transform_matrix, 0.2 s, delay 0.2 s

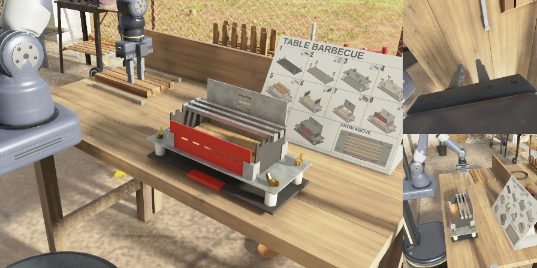R 427 -18 130, -1 0 -100, 100 0 -1, 30. Base. Camera -437 -985 582, 69 56 -45, 64 -77 2
matrix: 0.000 1.000 -0.006 0.427 1.000 -0.001 -0.005 -0.018 -0.005 -0.006 -1.000 0.130; gripper: 0.030
base: 0.000 0.000 0.000

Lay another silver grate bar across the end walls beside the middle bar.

matrix: 0.000 1.000 -0.003 0.475 1.000 0.000 0.003 0.080 0.003 -0.003 -1.000 0.094
